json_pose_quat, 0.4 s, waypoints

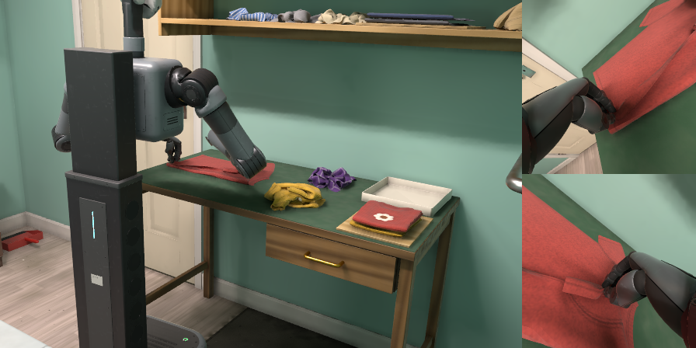R 549 -135 36, 1 0 -100, 98 -18 1, 0, tips 16 45 120, 24 56 124, 6 57 123, -13 53 121. L 520 187 28, 0 0 -100, -99 14 0, 0, tips 17 -44 121, 25 -59 125, 6 -58 124, -13 -52 121. Base. Camera -1280 -1093 637, 86 41 -29, 44 -90 3
{"right": {"position": [0.549, -0.135, 0.036], "rotation": [0.005, 0.769, 0.640, 0.005], "gripper": 0.000, "thumb": [0.016, 0.045, 0.120], "index": [0.024, 0.056, 0.124], "middle": [0.006, 0.057, 0.123], "ring": [-0.013, 0.053, 0.121]}, "left": {"position": [0.520, 0.187, 0.028], "rotation": [0.003, -0.654, 0.757, 0.000], "gripper": 0.000, "thumb": [0.017, -0.044, 0.121], "index": [0.025, -0.059, 0.125], "middle": [0.006, -0.058, 0.124], "ring": [-0.013, -0.052, 0.121]}, "base": [0.000, 0.000, 0.000]}

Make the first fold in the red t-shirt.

{"right": {"position": [0.554, -0.135, 0.035], "gripper": 0.011, "thumb": [0.017, 0.031, 0.124], "index": [0.025, 0.062, 0.125], "middle": [0.006, 0.062, 0.125], "ring": [-0.014, 0.062, 0.121]}, "left": {"position": [0.525, 0.187, 0.027], "gripper": 0.011, "thumb": [0.016, -0.031, 0.123], "index": [0.025, -0.062, 0.125], "middle": [0.006, -0.062, 0.124], "ring": [-0.014, -0.062, 0.121]}}
